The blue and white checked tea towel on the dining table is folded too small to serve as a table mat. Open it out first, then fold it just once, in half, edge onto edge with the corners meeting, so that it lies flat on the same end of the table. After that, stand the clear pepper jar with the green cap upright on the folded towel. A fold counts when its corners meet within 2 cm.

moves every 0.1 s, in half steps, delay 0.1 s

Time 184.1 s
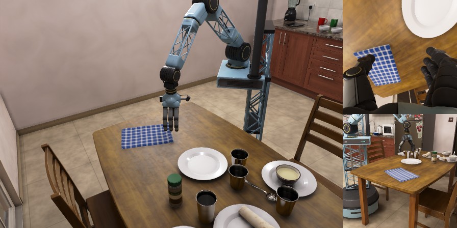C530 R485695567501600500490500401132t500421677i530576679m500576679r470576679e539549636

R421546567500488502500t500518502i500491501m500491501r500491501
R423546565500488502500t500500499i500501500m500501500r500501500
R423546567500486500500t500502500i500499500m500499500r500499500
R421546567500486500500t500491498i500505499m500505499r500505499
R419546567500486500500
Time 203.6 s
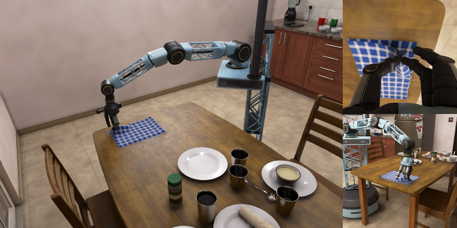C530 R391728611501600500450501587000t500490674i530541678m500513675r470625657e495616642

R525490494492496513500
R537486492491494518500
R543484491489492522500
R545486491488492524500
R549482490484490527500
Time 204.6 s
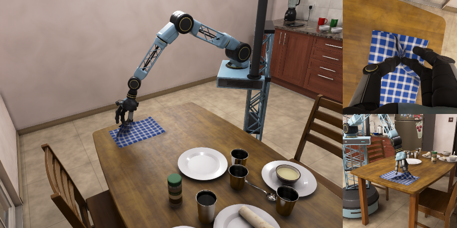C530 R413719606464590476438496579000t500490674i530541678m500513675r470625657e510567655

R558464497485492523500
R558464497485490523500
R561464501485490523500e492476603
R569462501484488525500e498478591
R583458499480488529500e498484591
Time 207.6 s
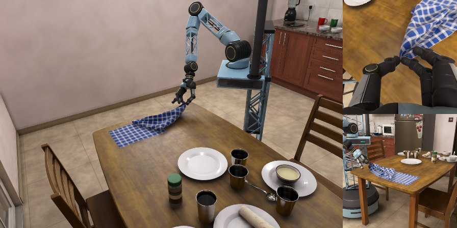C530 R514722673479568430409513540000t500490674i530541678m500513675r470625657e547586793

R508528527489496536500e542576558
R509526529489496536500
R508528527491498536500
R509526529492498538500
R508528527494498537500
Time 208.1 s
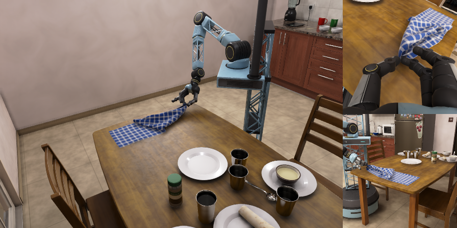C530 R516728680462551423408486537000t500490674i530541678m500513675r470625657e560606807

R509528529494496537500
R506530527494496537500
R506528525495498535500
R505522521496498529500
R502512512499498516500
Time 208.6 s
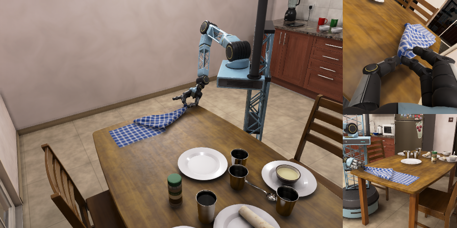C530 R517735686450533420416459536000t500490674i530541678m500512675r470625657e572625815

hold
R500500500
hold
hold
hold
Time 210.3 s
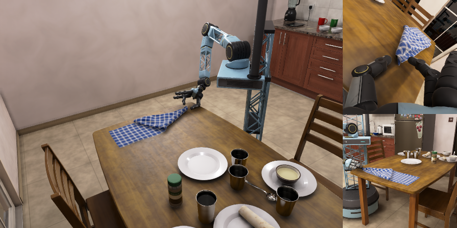C530 R520735690449530420418455535044t500465676i530623659m500532679r470625657e574623815

R530494550502498500500i500503497e514448498
R518482550508492501500
R499470545519486503500e484398474
R479454544530480508500e493374467
R464442544536476513500e508366460
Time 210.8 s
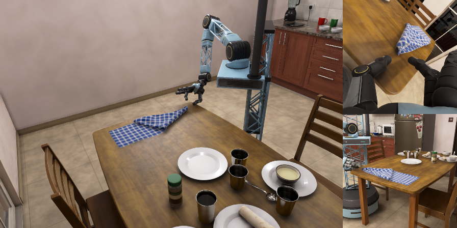C530 R522730702454539420417450523044t500465676i530622659m500532679r470625657e575602811

R458438541538476510500e513368453
R456448527539482504500e495376444
R456456515538486498500e470380428
R457460507538488494500e454382414
R454466501539494490500e451390406
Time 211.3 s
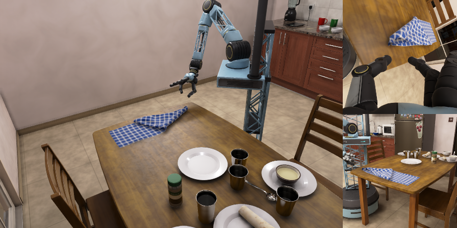C530 R512717710466563430417446491044t500465676i530622659m500532679r470625657e570570795

R455470495541500490500e452396400
R456474489541502490500e451406392
R457478484535504490500e459428409
R458482480529506491500e469454432
R460486480525508492500e472468448
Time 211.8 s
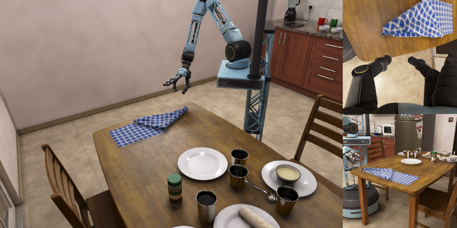C530 R501712707473584454412459478044t500465676i530622659m500532679r470625657e559549771

R460486480525508494500e469470442
R458486478528510496500e462466425
R453486473528514496500e458474428
R446486466527520494500e455482430
R442486463529524493500e448488427
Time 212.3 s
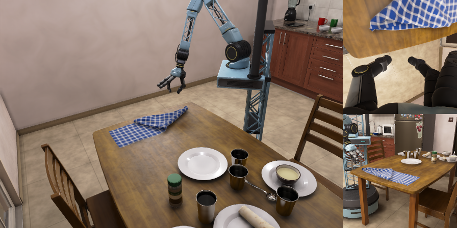C530 R489709702474594477407469480044t500465676i530622659m500532679r470625657e548542754

R437486459530526495500e443492420
R430486456528534496500
R428488453528540496500
R423490449526544496500
R421492446524550498500e421534421
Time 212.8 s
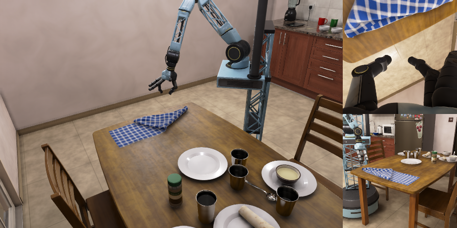C530 R472706692477597508403477503044t500465676i530622659m500532679r470625657e532543734

R419496446522556499500e417546424
R415502447520562497500e413558424
R414508445515566496500e413566424
R417512446512570496500e416574430
R421514448510570496500e423580437
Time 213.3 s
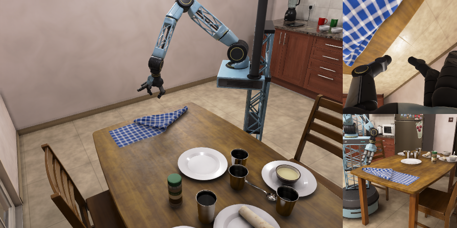C530 R452707678493595531417478550044t500465676i530622659m500532679r470625657e511557717

R423518449507568495500e429586444
R423520449503568493500e433590450
R424520451501568492500e438594455
R424522453498568490500e445598460
R426526453494566489500e448606466
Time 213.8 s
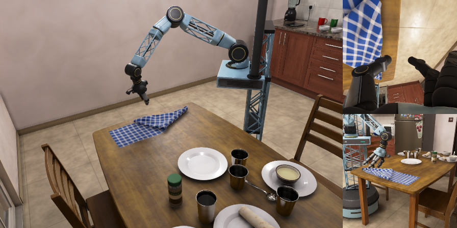C530 R433711666520593530459480589044t500465676i530622659m500532679r470625657e495581705

R428530455492562487500e451614471
R435536460490556485500
R439542461487552484500
R448548464487548484500
R457550468485540484500e477612457
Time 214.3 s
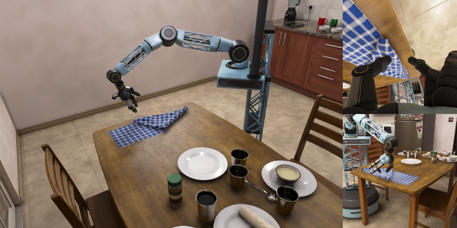C530 R418721654543590506505491599044t500465676i530622659m500532679r470625657e484611697

R465552471485534484500e486608450
R472548474486528486500e489610455
R479546479488522488500
R486532490491512493500
R495514497495506497500
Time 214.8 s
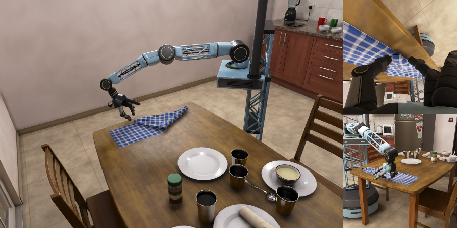C530 R412732648552584487526499597044t500465676i530622659m500532679r470625657e482637687

hold
R500500502
hold
R502500500500498502500
R508500497501498508500
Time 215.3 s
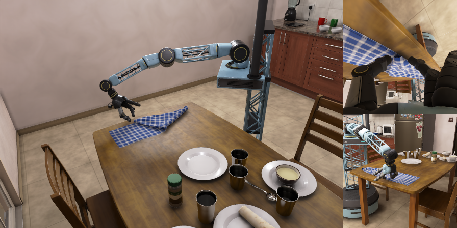C530 R412732648552584486527500596044t500465676i530622659m500532679r470625657e482638687

R514498496504500515500
R519496493505500519500
R523498490506500523500
R527500490506500527500
R529500489507500529500
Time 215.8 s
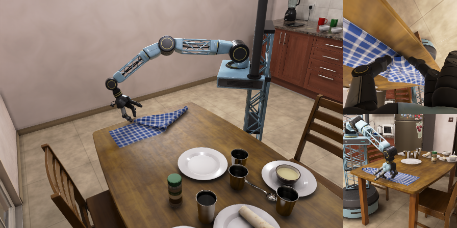C530 R416733646538592490526500596044t500465676i530622659m500532679r470625657e483614695

R529500491506500527500
R527510490503498518500
R523516492501500508500
R515524496500500502500
R510522496
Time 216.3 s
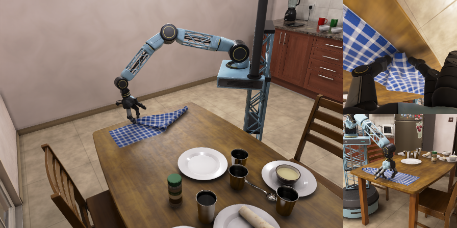C530 R422736644525597493526500597044t500465676i530622659m500532679r470625657e486601696

R508514497
R502504500
hold
hold
hold
hold
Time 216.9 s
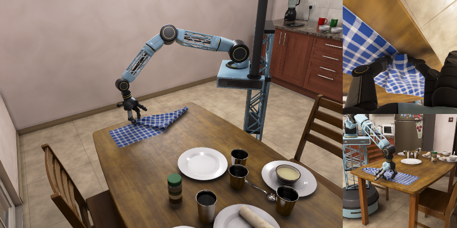C530 R423738644525597493526500597043t500465676i530622659m500532679r470625657e486602696

Rt500501500i500502498m500498500
R500498500t500504500m500495500
R500498500502502500500t500505500m500494500
R500498500t500505500m500494500
Rt500505500m500494499
Rt500505500m500494499
Rt500505500m500494500
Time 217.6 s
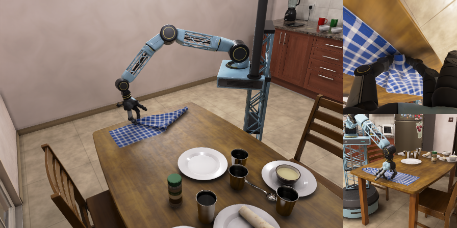C530 R423737644525597494527499596028t500472676i530621660m500524678r470625657e486602695

Rt500505500m500495500
Rt500505500m500495500
Rt500505500m500495500
Rt500505500m500495500
Rt500505500m500495500
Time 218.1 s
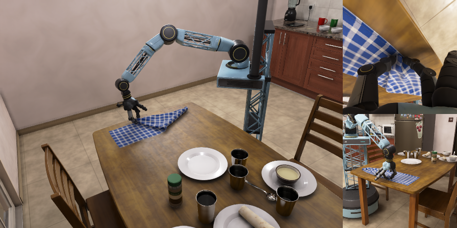C530 R423737644525597494527499596014t500479676i530621660m500517678r470625657e486602695

Rt500505500m500494500
Rt500505500m500494500
Rt500505500m500494500
Rt500505500m500494500
Rt500506500m500493499
Rt500506500m500492499
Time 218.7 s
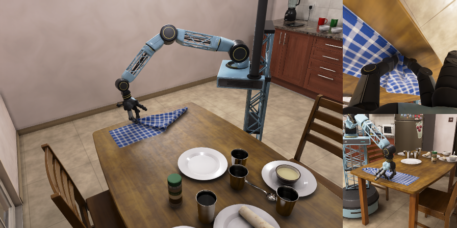C530 R423737644525597494527500596003t500485677i530621660m500510680r470625657e486602695

Rt500504498m500492497
Rt500511495i500500499m500483492r500495504
R500498500t500516492i500496503m500475487r500493506
R500484500t500518492i500493505m500473486r500493506
R502466500i500494504r500492506
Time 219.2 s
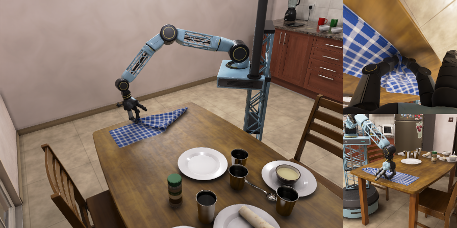C530 R423737644525597494527500596000t500486677i530615665m500509680r470620661e486601695

R504450499i500497502r500492506e510468513
R510446496i500499500r500492506
R513446494r500492505
R521450491r500492505
R524452488i500504497r500493504
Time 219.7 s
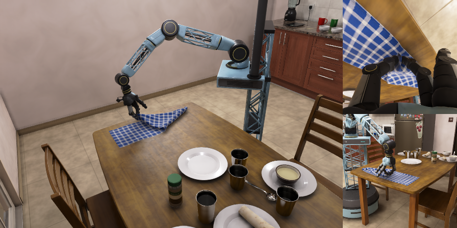C530 R424725643525597494527500596000t500486677i530603673m500509680r470608670e490591697

R528456487r500492504
R528460487
R525466490r500494503
R514480496r500495502
hold
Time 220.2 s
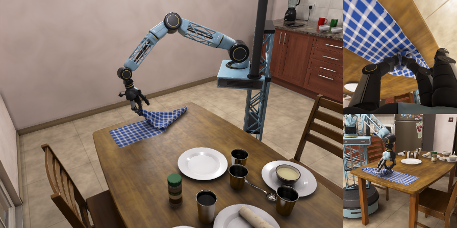C530 R431715640525597494527500596000t500486677i530602674m500509680r470598675e494581697

Rr500497501
hold
hold
hold
R510484496
R519464495e516470510
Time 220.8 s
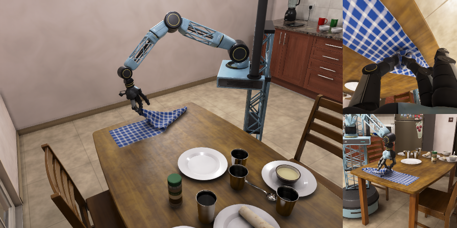C530 R431715640525597494527500596000t500486677i530602674m500509680r470594676e494581697

R529446491
R533442493
R537440488
R542440485
R544440485
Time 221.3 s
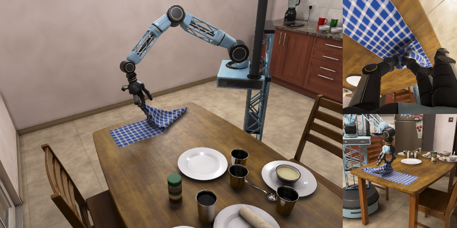C530 R439701637525597493527500596000t500486677i530602674m500509680r470594676e501568698

R544444485e533452507
R546446485
R546450485
R540458486
R531468489
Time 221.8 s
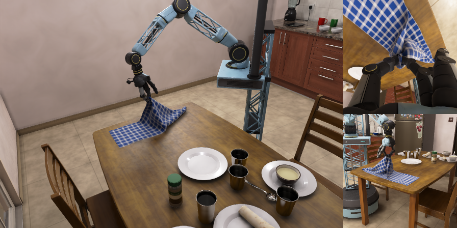C530 R450688633524597493527500596000t500486677i530602674m500509680r470594676e510556698

R515482496
hold
hold
hold
hold
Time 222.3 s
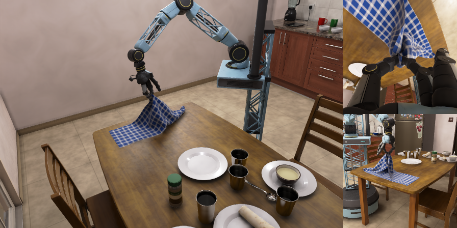C530 R453685632525597493527500596000t500486677i530602674m500509680r470594676e512554698

hold
hold
hold
hold
hold
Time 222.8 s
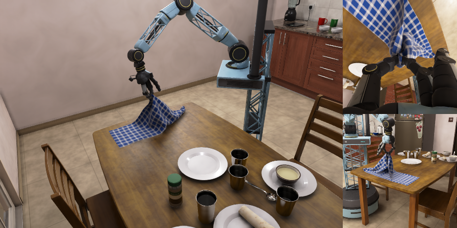C530 R453685632525597493527500596000t500486677i530602674m500509680r470594676e512554698

hold
hold
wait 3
Re509488478
Re516482461
Re519480454
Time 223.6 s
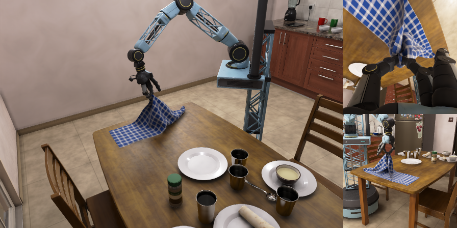C530 R453685632525597493527500596000t500486677i530602674m500509680r470594676e513553694

Ri500506496e518484457
Re516484457
Re516486459
R502500498e516488459
Re516490457
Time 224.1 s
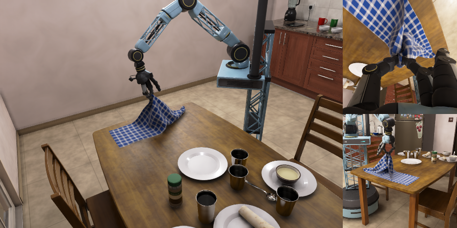C530 R453685632525597493527500596000t500486677i530603674m500509680r470594676e517549684

Re518490457
R500498500e516492459
Re516494459
Re516494459
Re516496457
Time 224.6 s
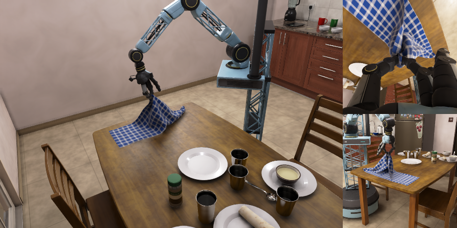C530 R453685632525597493527500596000t500486677i530603674m500509680r470594676e521547673

Re516498457
Re516500459
Re514500459
Re514500457
Re514502457
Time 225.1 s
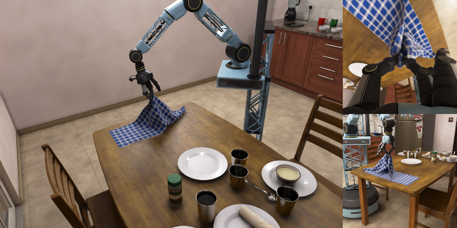C530 R453685632525597493527500596000t500486677i530603674m500509680r470594676e524547663

Re514504457
Re514506457
Re514506457
Re514508457
Re514510457
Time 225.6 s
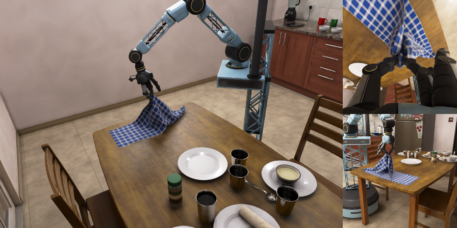C530 R453685632525597494527500596000t500486677i530603674m500509680r470594676e528548653

Re513512455
R502500500e513512455
Re513514455
Re513516455
Re513518455
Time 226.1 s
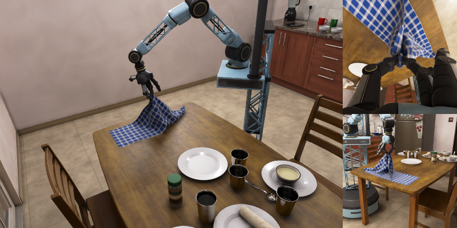C530 R453685632525597494527500596000t500486677i530603674m500509680r470594676e531551642

Re513518455
R502500500500498502500e516514461
R511496494500496512500e534484483
R524490488499494522500
R540480484499490535500
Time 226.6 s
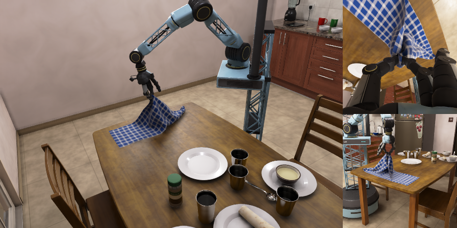C530 R455684631518598494524502597000t500486677i530603674m500509680r470594676e538550635

R548480480501486542500
R549480476501486546500
R549482476501486548500
R549484476501486548500
R551488474501486548500
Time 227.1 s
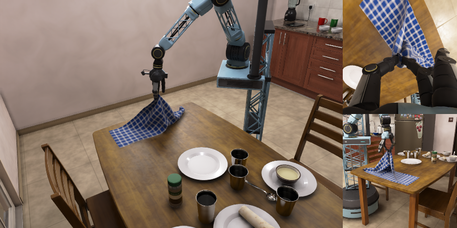C530 R465680625480598494510508599000t500486677i530603674m500509680r470594676e564532639

R551490474501486548500
R553492474499486547500
R556494471497484543500
R560494470494482539500
R567498465491480536500e496476555
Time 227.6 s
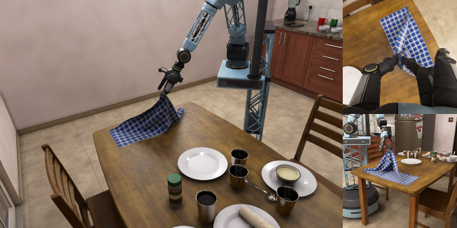C530 R478677618445583488493510599000t500486677i530603674m500509680r470594676e577524647

R574500458491478534500e491486536
R580508453494476529500e498498502
R583516449500474524500
R577524449501486522500e504520451
R570528455501500522500e498530436
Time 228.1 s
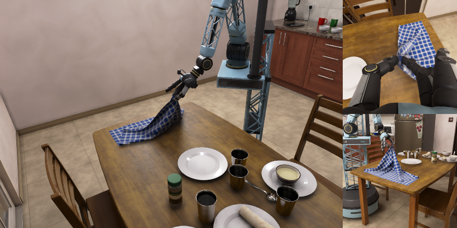C530 R497680606431567474472508596000t500486677i530603674m500509679r470594676e578524646

R564534458499514522500e490542421
R563540460497522523500e487560401
R563548460495526523500e501574378
R564554458499530520500e523582373
R566560455504532514500e536582383
